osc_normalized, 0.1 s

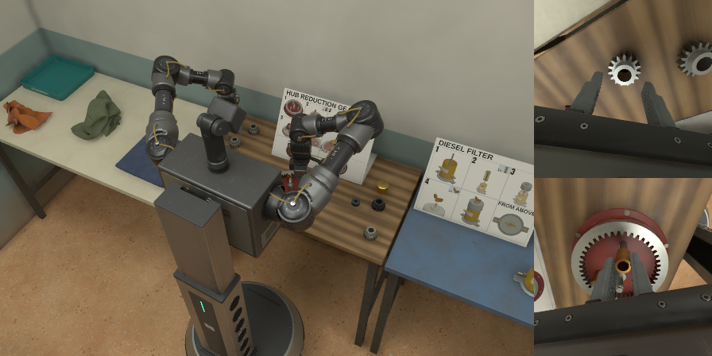R 388 -100 109, 0 0 -100, -91 -41 0, 20. L 516 318 73, 0 0 -100, 81 -59 0, 54. Base. Camera -710 -721 1565, 54 39 -75, 52 -85 -6

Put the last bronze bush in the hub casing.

[0.000, 0.000, 0.000, 0.000, 0.000, 0.000, 1.00, 0.000, 0.000, 0.000, 0.000, 0.000, 0.000, 0.03, 0.000, 0.000, 0.000]
